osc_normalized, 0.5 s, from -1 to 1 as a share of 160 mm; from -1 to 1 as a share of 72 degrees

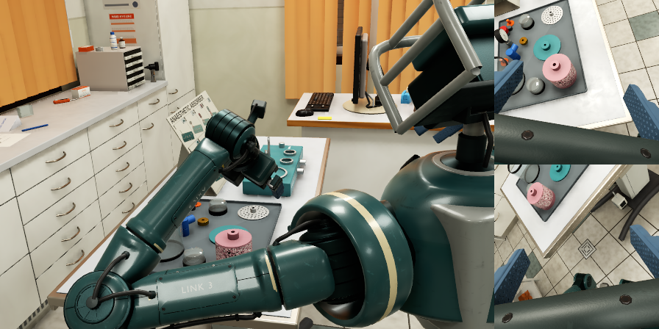R 301 -250 333, 56 48 -68, 28 -88 -39, 110. L 362 172 312, 58 -51 -64, -81 -43 -39, 110. Base. Camera -378 598 659, 82 -46 -35, -50 -86 -4

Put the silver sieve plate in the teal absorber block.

[0.000, 0.000, 0.000, 0.000, 0.000, 0.000, -1.00, 0.000, 0.000, 0.000, 0.000, 0.000, 0.000, -1.00, 0.217, -0.359, 0.044]
